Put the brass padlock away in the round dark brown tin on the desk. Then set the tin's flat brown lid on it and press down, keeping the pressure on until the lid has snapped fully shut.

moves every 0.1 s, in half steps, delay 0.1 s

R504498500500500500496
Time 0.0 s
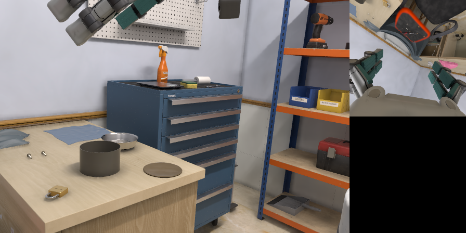C511 R475490342424558528481521404120e628406354

R501502510494504501500
R496508521485510505500
R491514532477514507500
R488518542473516509500
R488518545470518510500
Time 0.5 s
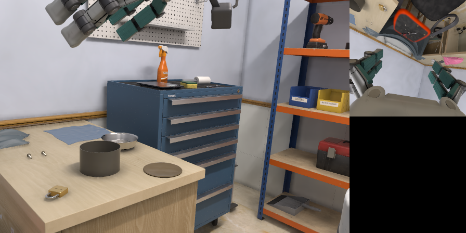C511 R472494349423559525471504404117e626405350

R490518546469520509494
R492520547470522507500
R492520547471522508495
R496520547471520508500
R501518548470520507500
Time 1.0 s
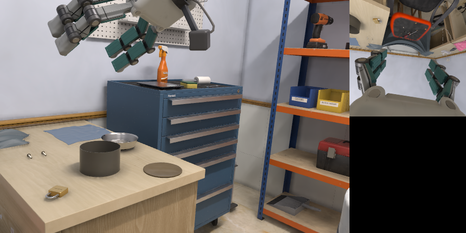C511 R469499361423560523456476414106e620403346

R501518548471522505500
R501518548471522505496
R503518547470522507500
R507516549471522508500
R508516548472522506500
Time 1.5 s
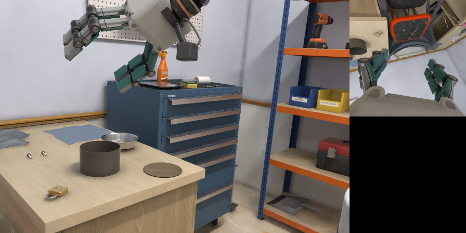C511 R469505374424561520442450435102e612402343

R508518548472522503495
R509518549472524503500
R508514550472524506500
R509514549472524506500
R512516548473524505495
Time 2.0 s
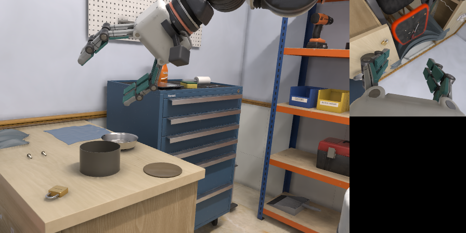C511 R470511389425563520435431469097e602401343

R512516548473524505500
R509514549473526505500
R511514550473526505500
R511514550475526506495
R509512549475528506500
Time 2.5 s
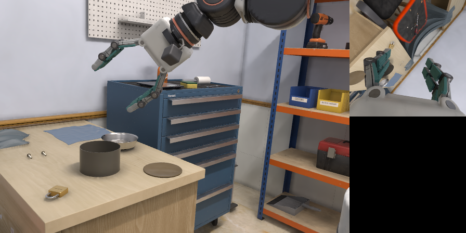C511 R473516402426564521435424501090e596401346

R508512548475528506500
R507512549476528504500
R507512549476528504495
R506510551478530505500
R503510552480530506500
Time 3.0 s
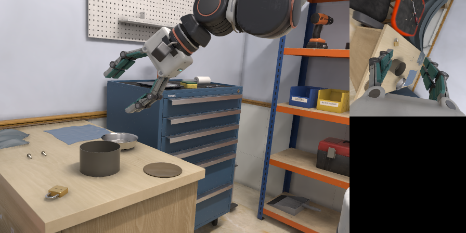C511 R474520415429566525444426536082e588401352

R501510550480530506500
R498510551480530506495
R497510550480530506500
R495510549481532507500
R492510550483534508500
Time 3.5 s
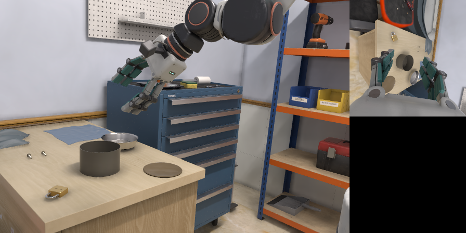C511 R472524431433567532466434567077e579403360

R491510548484532506495
R487510546484532506500
R486508545483534508500
R484508544485534509500
R485510543486534508496
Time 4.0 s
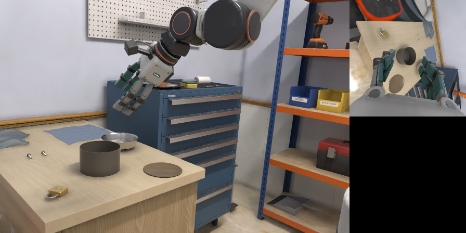C511 R469527443439568541492444582072e572406366

R482510540486534508500
R480508539487534509500
R478510538487534509500
R477510533490534508500
R475510529490536508500
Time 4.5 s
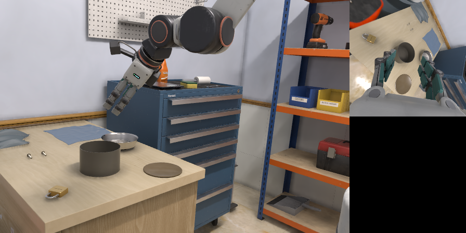C511 R462532455450570551527456586068e561411372

R474510526489536510500
R473510523491536511500
R474510519492536509500
R474510514492534509500
R472512511492534509500
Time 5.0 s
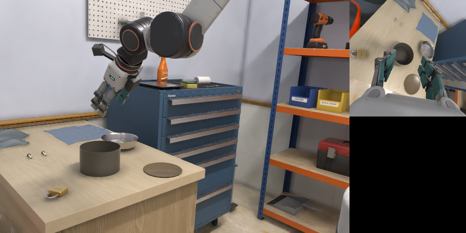C511 R454535461462571559556466576068e553416375

R471512505494536510500
R471512501494536510500
R472510496494536510500
R472510492494536510500
R472512485496536510500
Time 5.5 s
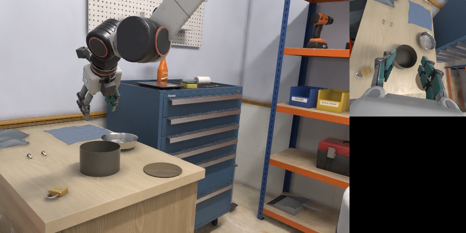C511 R445540461478573565583479551068e540424376

R472514480496536510500
R471514475496536510500
R473514468496536510500
R473514464496536510500
R474514460498536511500
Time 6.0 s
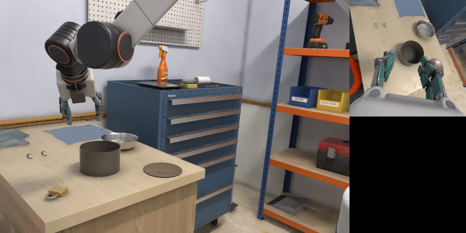C511 R437544455494573568596487523068e531430375

R475514453498536511500
R478514448499536509500
R479516444499536509500
R478518441499536509500
R482524453499530509500
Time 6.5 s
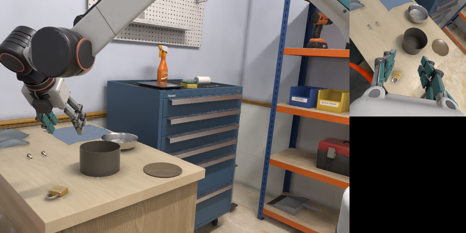C511 R429550439513574566599497484068e518442369

R489530469498522506500
R496524483498514503500
R499510494499506502500
R503498499
hold
